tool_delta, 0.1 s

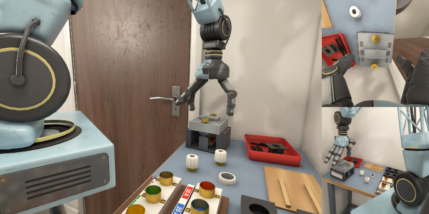R 186 113 657, -2 100 1, -84 -2 54, 121, tips 0 -73 176, 30 123 159, 0 71 178, -30 125 157. Camera 264, 0 17 99, 100 0 0

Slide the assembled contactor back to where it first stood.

R501499519500500500501t500500500i500503497m500501500r500500500
